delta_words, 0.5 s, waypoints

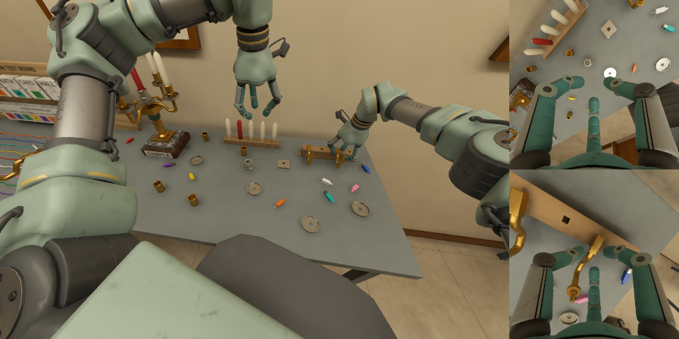R 333 439 496, 3 98 21, 99 0 -15, 34, tips 0 -25 147, 21 12 146, -22 13 147. L 5 224 425, 5 98 18, 94 1 -34, 34, tips 0 25 147, 22 -13 147, -22 -13 147. Base. Camera 498, 0 73 68, 100 0 0

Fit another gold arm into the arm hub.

R down 9 near 1 tipaway 0 close 1t500502499i499499500m501499500 L right 0 close 1t500500501i500500500m500500500 B500500500
